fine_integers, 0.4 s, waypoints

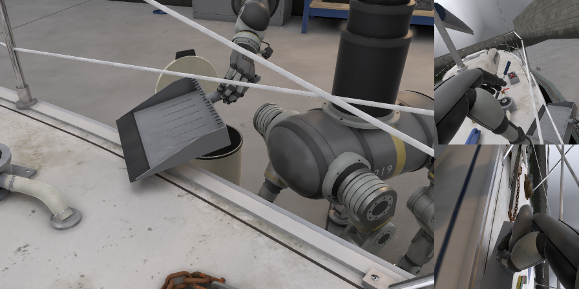R 412 -26 133, 59 -6 -80, 16 99 5, 3, tips 13 31 103, 17 42 104, 4 52 104, -10 54 101, -21 46 91. L 485 244 482, -6 -54 -84, -71 61 -35, 81, tips 13 10 103, 18 -89 104, 3 -89 105, -11 -90 102, -24 -88 86. Camera 796 717 527, -37 -77 -52, -90 43 0
41187,-2587,13331,2213,24912,-100,344,1324,3127,10300,1733,4231,10379,389,5231,10415,-971,5421,10051,-2126,4584,9150,48470,24420,48213,10530,-25724,7249,8060,1261,1031,10331,1775,-8901,10427,337,-8950,10526,-1055,-9013,10209,-2357,-8788,8574

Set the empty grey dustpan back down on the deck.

43197,4384,9602,-1002,23094,995,0,1084,4967,9515,1739,3797,10176,407,4052,9872,-954,4942,9865,-1623,4683,9050,48466,24424,48207,10526,-25720,7255,8060,1260,1031,10331,1775,-8900,10427,336,-8949,10526,-1056,-9013,10209,-2358,-8788,8574
